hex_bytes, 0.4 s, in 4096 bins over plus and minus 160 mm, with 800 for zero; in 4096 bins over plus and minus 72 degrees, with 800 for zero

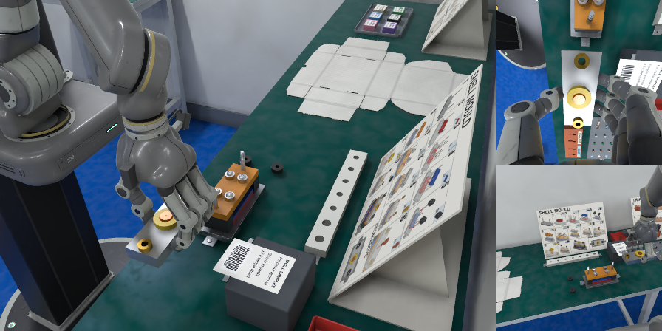R -155 532 546, 0 100 0, 90 -1 -43, 52, tips 0 -38 175, 30 37 178, 0 37 178, -30 37 178. Camera 670, -3 61 79, 100 5 0

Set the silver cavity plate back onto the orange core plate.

C3E83D7B48047FA7F4C2A800800800800800800800800800800800800
